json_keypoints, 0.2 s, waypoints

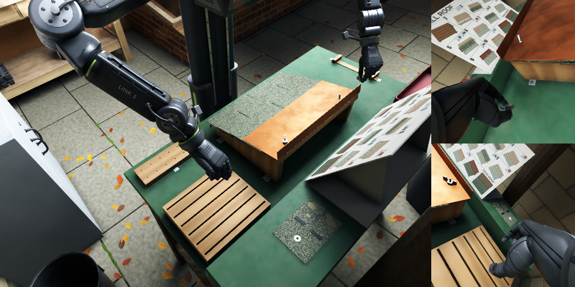R 370 -381 1002, -1 1 -100, 96 29 0, 29, tips 12 10 104, 13 68 105, 5 36 62, -8 34 56, -18 33 50. L 383 318 927, 0 0 -100, -81 59 0, 3, tips 13 -28 104, 13 -50 105, 5 -38 53, -9 -36 47, -18 -35 43. Base. Camera 724 -628 1625, -53 38 -76, 65 76 -8
{"right": {"points": [370.9, -381.6, 1121.7, 346.6, -388.1, 1001.8, 393.8, -373.8, 1001.6], "thumb": [12.2, 10.2, 104.4], "index": [12.8, 68.1, 105.2], "middle": [5.4, 36.3, 62.5], "ring": [-8.4, 33.6, 55.5], "little": [-17.5, 33.0, 49.8]}, "left": {"points": [382.9, 318.0, 1047.2, 373.2, 325.0, 927.2, 392.0, 311.4, 927.2], "thumb": [12.6, -27.9, 103.8], "index": [13.2, -49.7, 105.1], "middle": [5.3, -37.7, 52.8], "ring": [-8.6, -35.7, 47.0], "little": [-18.3, -35.1, 42.8]}, "base": [0.0, 0.0, 0.000]}

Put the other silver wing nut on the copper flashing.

{"right": {"points": [370.6, -381.9, 1121.3, 347.4, -388.3, 1001.3, 393.8, -374.1, 1001.3], "thumb": [12.2, 10.3, 104.4], "index": [12.8, 68.2, 105.2], "middle": [5.4, 36.1, 61.6], "ring": [-8.5, 33.5, 54.8], "little": [-17.3, 33.0, 50.0]}, "left": {"points": [381.0, 274.7, 1096.8, 372.6, 280.3, 976.8, 388.7, 268.5, 976.7], "thumb": [13.8, -37.2, 101.3], "index": [14.2, -40.6, 102.0], "middle": [5.2, -37.7, 52.7], "ring": [-9.0, -36.0, 46.6], "little": [-18.0, -35.1, 42.7]}, "base": [-0.2, 0.1, 0.000]}
